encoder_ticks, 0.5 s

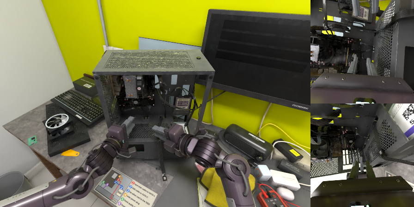R joints 3 1 -3 116 -54 -35 109, 540 -6 232, 66 69 -30, -13 -28 -95, 20. L joints 35 52 -71 111 29 -24 -37, 603 102 218, 93 -36 -9, -10 -2 -99, 26. Torso joints 707. Base. Head 0 38. Camera 141 1 679, 79 0 -61, 0 -100 0
2081,2062,2013,3364,1432,1649,3285,20,2445,2637,1243,3315,2381,1773,1622,26,707,0,0,2048,2047,2477

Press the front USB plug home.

2081,2063,2013,3364,1432,1649,3285,20,2464,2638,1241,3328,2351,1723,1582,26,707,0,0,2048,2047,2478
